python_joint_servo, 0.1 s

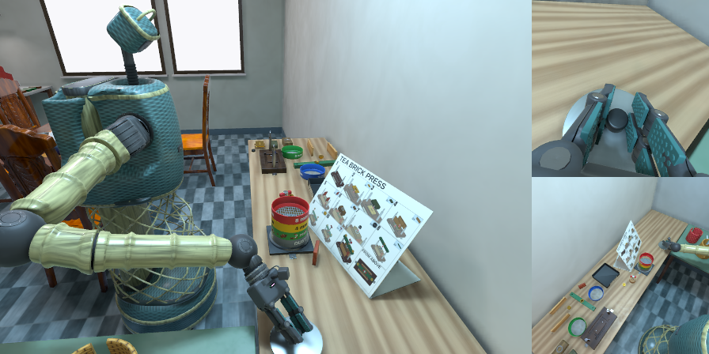R joints 118 91 46 109 26 57 85, 689 -758 47, 62 -53 -57, -65 -76 0, 26. Torso joints 561. Camera 634 -1196 689, -4 89 -46, 100 4 -1
arm.servo_j([2.059, 1.590, 0.800, 1.904, 0.451, 0.992, 1.484])
arm.gripper.move(0.026)
torso.move(0.561)

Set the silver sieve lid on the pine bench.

arm.servo_j([2.060, 1.590, 0.800, 1.908, 0.454, 0.996, 1.482])
arm.gripper.move(0.019)
